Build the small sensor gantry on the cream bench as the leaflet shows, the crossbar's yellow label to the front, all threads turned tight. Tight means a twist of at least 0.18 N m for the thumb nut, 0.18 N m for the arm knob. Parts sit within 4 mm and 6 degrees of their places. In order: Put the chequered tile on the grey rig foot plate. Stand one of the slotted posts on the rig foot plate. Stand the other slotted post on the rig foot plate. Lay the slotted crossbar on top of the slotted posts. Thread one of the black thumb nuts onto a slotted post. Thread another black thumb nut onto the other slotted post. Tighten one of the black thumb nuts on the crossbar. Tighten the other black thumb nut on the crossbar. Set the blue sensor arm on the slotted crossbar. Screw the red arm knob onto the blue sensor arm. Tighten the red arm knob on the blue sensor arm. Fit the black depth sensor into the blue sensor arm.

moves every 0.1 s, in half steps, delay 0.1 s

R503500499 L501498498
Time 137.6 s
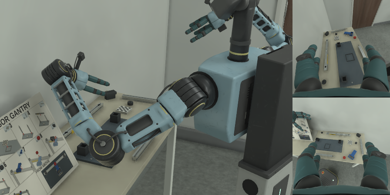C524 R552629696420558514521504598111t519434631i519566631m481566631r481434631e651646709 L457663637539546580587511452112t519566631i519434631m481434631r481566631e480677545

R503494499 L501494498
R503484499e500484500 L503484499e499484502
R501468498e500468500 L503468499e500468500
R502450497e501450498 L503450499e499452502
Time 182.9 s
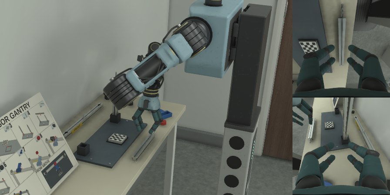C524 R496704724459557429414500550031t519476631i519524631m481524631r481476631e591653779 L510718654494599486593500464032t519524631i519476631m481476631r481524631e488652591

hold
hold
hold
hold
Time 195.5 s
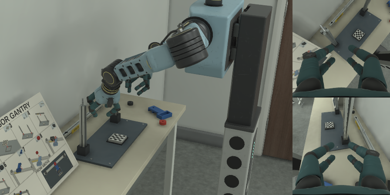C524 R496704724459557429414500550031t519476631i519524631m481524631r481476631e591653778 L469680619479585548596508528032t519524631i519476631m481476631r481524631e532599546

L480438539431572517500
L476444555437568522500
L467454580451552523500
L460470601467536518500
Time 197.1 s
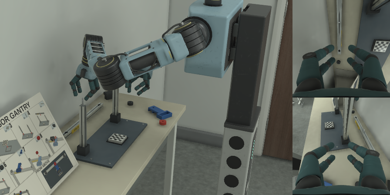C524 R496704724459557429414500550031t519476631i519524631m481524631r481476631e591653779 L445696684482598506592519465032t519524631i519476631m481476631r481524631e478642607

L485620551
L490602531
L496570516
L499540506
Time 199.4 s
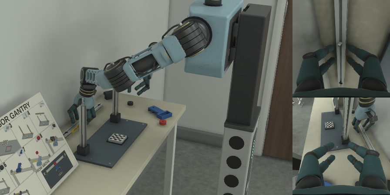C524 R496704724459557429414500550031t519476631i519524631m481524631r481476631e591653779 L441731695480598507591521464032t519524631i519476631m481476631r481524631e486651627

Li500511500
Lt500492497i500512496m500512496r500488496
Lt500483491i500527486m500528485r500472485
Lt500472483i500541471m500542470r500459471
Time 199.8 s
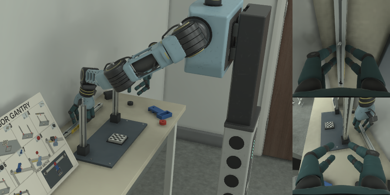C524 R496704724459557429414500550031t519476631i519524631m481524631r481476631e591653779 L441731695480598507591521464016t519516631i519484631m481484631r481516631e486651627

L501498498t500471482i500542468m500543467r500457467
Li500541469m500542468
Lt500472483
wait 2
L501474498
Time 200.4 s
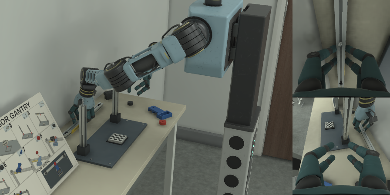C524 R496704724459557429414500550031t519476631i519524631m481524631r481476631e591653779 L441731695480598507591521464013t519514629i519485630m481485630r481515630e486651627

L502450497
L506428497e484486471
L514414492
L524396486
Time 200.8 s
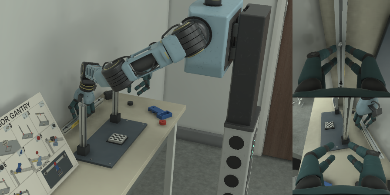C524 R496704724459557429414500550031t519476631i519524631m481524631r481476631e591653779 L441724695480598507591521464013t519514629i519485630m481485630r481515630e484650625

L531378481
L540362474498500499500
L545354468497500496500
L549352461497500494500
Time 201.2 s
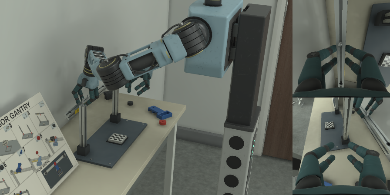C524 R496704724459557429414500550031t519476631i519524631m481524631r481476631e591653779 L447701691480598507591521464013t519514629i519485630m481485630r481515630e479643614

L550354455496498491500e483460461
L551356446494498490500
L549362436495498488500
L548376422493498487500e487440440
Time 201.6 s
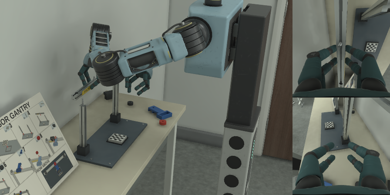C524 R496704724459557429414500550031t519476631i519524631m481524631r481476631e591653779 L455678684484599505592516465013t519514629i519485630m481485630r481515630e476637606

L545396411494498485500e491426426
L536430403494498485500e501440420
L528464404496498486500e514462414
L517498411497498489500
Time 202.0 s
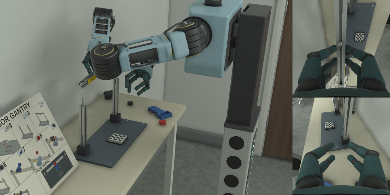C524 R496704724459557429414500550031t519476631i519524631m481524631r481476631e591653779 L460666671490599503593510465013t519514629i519485630m481485630r481515630e476629597

L510518425498500492500
L505520450
hold
L501504489
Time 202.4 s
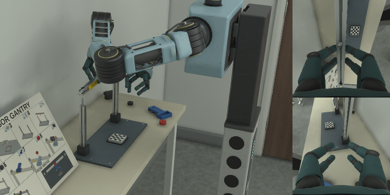C524 R496704724459557429414500550031t519476631i519524631m481524631r481476631e591653779 L462668660494600502593506465013t519514629i519485630m481485630r481515630e479627585

hold
Lt500473484
hold
L504504497503500504500
L505512498505500512500
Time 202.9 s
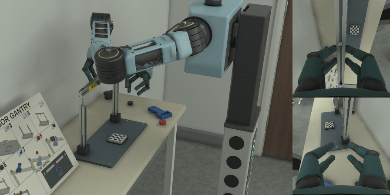C524 R496704724459557429414500550031t519476631i519524631m481524631r481476631e591653779 L462668659494600501593506465013t519514629i519485630m481485630r481515630e480627584

L505514498506500515500
hold
hold
hold
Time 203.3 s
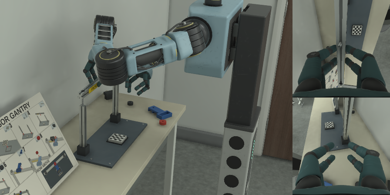C524 R496704724459557429414500550031t519476631i519524631m481524631r481476631e591653779 L462670659488599504593512465013t519514629i519485630m481485630r481515630e481628583

hold
hold
L501502498
L500504500
L500508500
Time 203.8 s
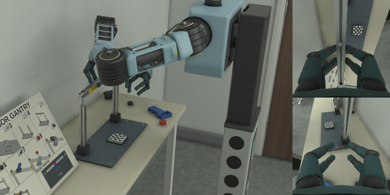C524 R496704724459557429414500550031t519476631i519524631m481524631r481476631e591653779 L462671659488599504593513465013t519514629i519485630m481485630r481515630e481628583

L503510499
L503512499
L503512499
L501512498
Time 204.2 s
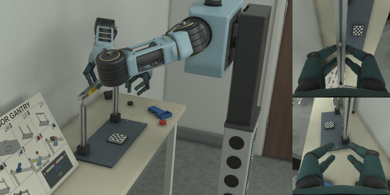C524 R496704724459557429414500550031t519476631i519524631m481524631r481476631e591653779 L462673659488599504593513465013t519514629i519485630m481485630r481515630e481628583

L501512498
L501514498
L503514499
L503514499
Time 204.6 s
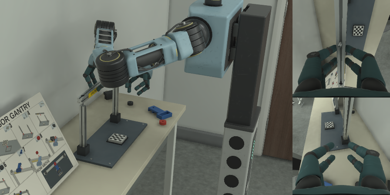C524 R496704724459557429414500550031t519476631i519524631m481524631r481476631e591653779 L462675659488599504593513465013t519514629i519485630m481485630r481515630e481629582

L503514499
L503512499
L503512499
L501512498
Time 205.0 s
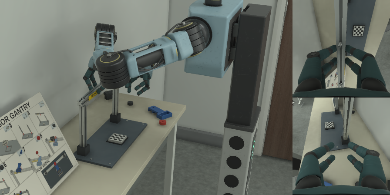C524 R496704724459557429414500550031t519476631i519524631m481524631r481476631e591653779 L462678659488599504593513465013t519514629i519485630m481485630r481515630e482630582

L501510498
L501506498
hold
hold
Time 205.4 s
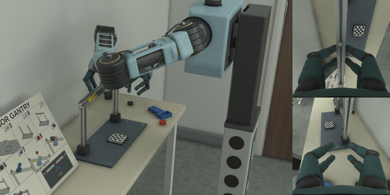C524 R496704724459557429414500550031t519476631i519524631m481524631r481476631e591653779 L462679659488599504593513465013t519514629i519485630m481485630r481515630e482631582

Lt500486494i500524488m500525487r500475487
Lt500499500i500500501m500499500r500499500
Lt500502500i500498500m500498500r500502500
Lt500504500i500496500m500496500r500504500
Lt500506500i500494500m500494500r500507500
Lt500507501i500493500m500493500r500508500
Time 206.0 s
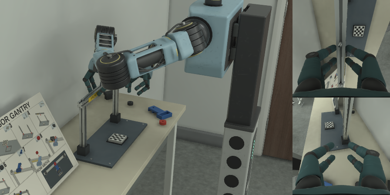C524 R496704724459557429414500550031t519476631i519524631m481524631r481476631e591653778 L462679659488599504593513465021t519518630i519482630m481482630r481518631e482631582

Li500495500r500505500
Lm500497501
Li500499501
hold
L503484499t500497500i500504500m500505499r500496500
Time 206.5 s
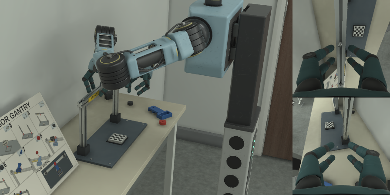C524 R496704724459557429414500550031t519476631i519524631m481524631r481476631e591653779 L462679659488599504593513465032t519524631i519476631m481475631r481524631e482631582

L503456499t500486496i500521493m500521493r500479493
L501422503499488502500t500495499i500509498m500509498r500493499
L501388510500464500500t500485494i500524490m500523490r500477490
L500374516498436499500t500506502i500491503m500491503r500509503e469438540
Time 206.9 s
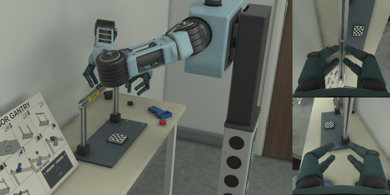C524 R496704724459557429414500550031t519476631i519524631m481524631r481476631e591653779 L462672660487599503594513468011t519516629i519488628m481488628r481512628e481629583

L499370522499410497500t500507503e466406550
Re500502500 L496380523499394497500e473388549
L493394521499384497500e483380543
L489410517500380496500e494384540
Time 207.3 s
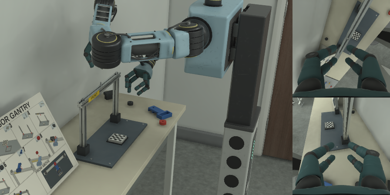C524 R496704724459557429414500550031t519476631i519524631m481524631r481476631e591653779 L461650664489599496596511524024t519521631i519480631m481480631r481520631e475612591

L486426513502378497500e501400535
L482438508502378497500e505422528
L481450505503378499500e504448525
L477462503503380499500e503468520
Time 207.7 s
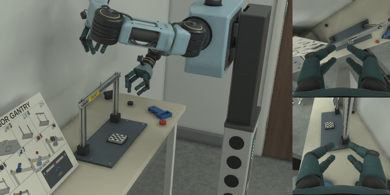C524 R496704724459557429414500550031t519476631i519524631m481524631r481476631e591653778 L459640665495600492566509575026t519521631i519479631m481479631r481521631e476600595

L477474501503380499500e500484516
L474484497504380497500e501486510
L473492494503380499500e501494503
L472502493504380500500e501498498
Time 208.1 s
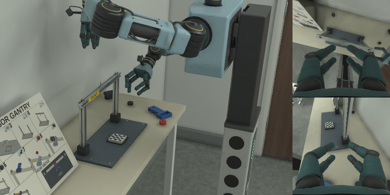C524 R496704724459557429414500550031t519476631i519524631m481524631r481476631e591653778 L455636666502600492504507600026t519521631i519479631m481479631r481521631e476595598

L469512490504380500500
L466522488504378500500
L465530485503378502500
L462540481503378502500
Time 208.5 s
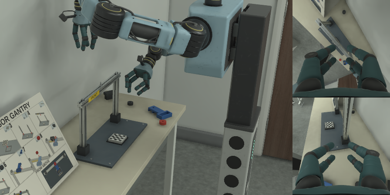C524 R496704724459557429414500550031t519476631i519524631m481524631r481476631e591653779 L449638664506600498434505575026t519521631i519479631m481479631r481521631e476596596

L462552479503380502500
L459564475503380504500
L457576474503380504500
L455588470503380504500
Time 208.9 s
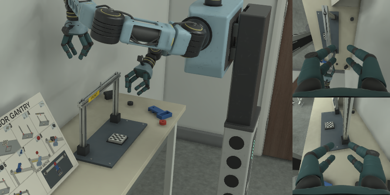C524 R496704724459557429414500550031t519476631i519524631m481524631r481476631e591653779 L442648661504600503402504517026t519521631i519479631m481479631r481521631e476600592

L452602467503380504500
L449616465500380504500
L448632462500382504500
L448644462500390504500
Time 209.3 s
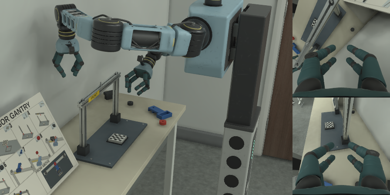C524 R496704724459557429414500550031t519476631i519524631m481524631r481476631e591653779 L434663657500600505409502459026t519521631i519479631m481479631r481521631e476605590

L451654461500400504500
L454658463500414504500
L458660465500428504500
L463658468500444504500
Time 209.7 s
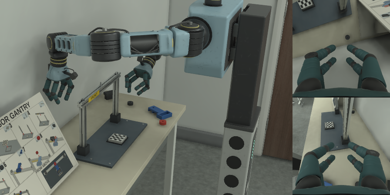C524 R496704724459557429414500550031t519476631i519524631m481524631r481476631e591653779 L426688651497600503444501417026t519521631i519479631m481479631r481521631e476614591

L469654474501460503500
L478640478499474502500
L487618486
L495586493
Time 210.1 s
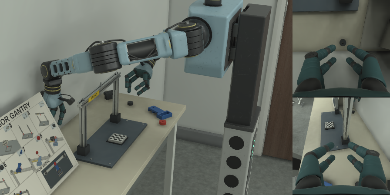C524 R496704724459557429414500550031t519476631i519524631m481524631r481476631e591653779 L420715646496600502465500406026t519521631i519479631m481479631r481521631e475628599

L499548497
hold
hold
hold
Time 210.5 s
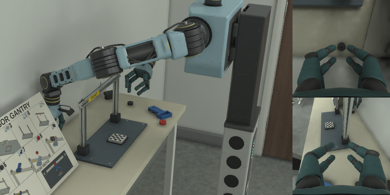C524 R496704724459557429414500550031t519476631i519524631m481524631r481476631e591653779 L420721646495600502465500406026t519521631i519479631m481479631r481521631e475631602

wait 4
L502498501
hold
hold
hold
L504522497
L503544495
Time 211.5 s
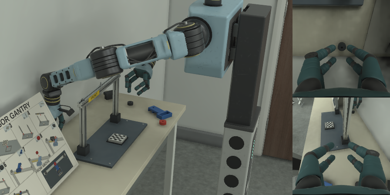C524 R496704724459557429414500550031t519476631i519524631m481524631r481476631e591653779 L419721646495600502465500406026t519521631i519479631m481479631r481521631e475631602

L503558495
L502556497
L501538498
L503520499
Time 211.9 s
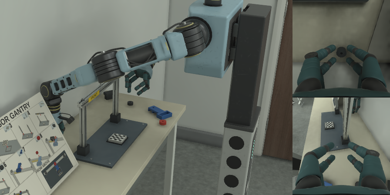C524 R496704724459557429414500550031t519476631i519524631m481524631r481476631e591653779 L420730646495600502465500406026t519521631i519479631m481479631r481521631e476636606

hold
Lt500495500i500504500m500504500r500496500
hold
Lt500495500i500504500m500504500r500496500
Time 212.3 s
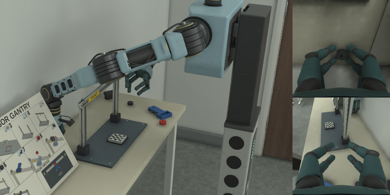C524 R496704724459557429414500550031t519476631i519524631m481524631r481476631e591653779 L420732646495600502465500406022t519519631i519481631m481481631r481520631e477638607

Lt500495500i500504500m500504500r500496500
Lt500495500i500504500m500504500r500496500
Lt500495500i500504500m500504500r500496500
Lt500495500i500504500m500504500r500496500
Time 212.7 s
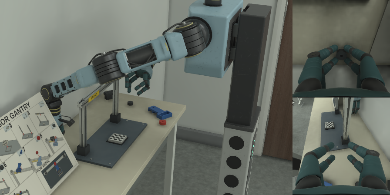C524 R496704724459557429414500550031t519476631i519524631m481524631r481476631e591653779 L420732646495600502465500406010t519512631i519486631m481486631r481514631e477638607

Lt500495500i500504500m500504500r500496500
Lt500495500i500504500m500504500r500496500
Lt500495500i500504500m500504500r500496500
Li500504500m500505500r500496500
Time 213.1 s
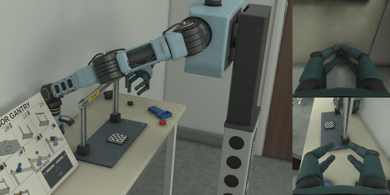C524 R496704724459557429414500550031t519476631i519524631m481524631r481476631e591653779 L420732646495600502465500406001t519507631i519490631m481489631r481511631e477638607

Li500505500m500505500r500501500
Li500505500m500506500r500501500
Lt500496498i500503498m500504498r500496498
Lt500493497i500507496m500508496r500490496
